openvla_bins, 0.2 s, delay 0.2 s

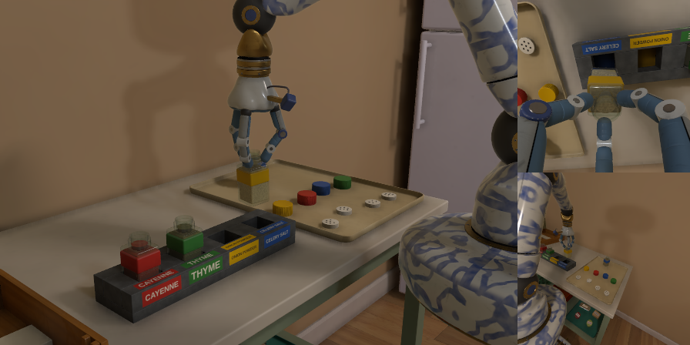R -11 -30 1024, -1 95 32, -98 5 -19, 29, tips 0 -22 146, 22 12 146, -18 11 146. Base. Camera 444, 0 -96 -29

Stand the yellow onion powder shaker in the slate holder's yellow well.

111 143 112 128 116 124 26 128 128 128 128 128 128 128 128 128 128 128 128
